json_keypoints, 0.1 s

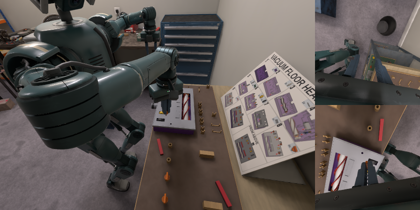R 395 -131 126, 0 -1 -100, -83 -55 0, 4. L 260 346 165, 0 1 -100, 100 0 0, 40. Base. Camera 430 -528 507, -13 74 -66, 99 14 -4
{"right": {"points": [394.9, -130.1, 246.2, 405.2, -124.6, 126.2, 385.2, -137.8, 126.3]}, "left": {"points": [260.3, 345.3, 285.2, 290.1, 346.2, 165.1, 230.2, 346.5, 165.2]}, "base": [0.0, 0.0, 0.000]}

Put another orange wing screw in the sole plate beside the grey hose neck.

{"right": {"points": [384.8, -67.4, 246.2, 391.6, -60.0, 126.2, 378.2, -74.9, 126.2]}, "left": {"points": [260.2, 345.4, 284.8, 290.0, 346.2, 164.8, 230.1, 346.5, 164.8]}, "base": [-0.2, 0.1, 0.000]}
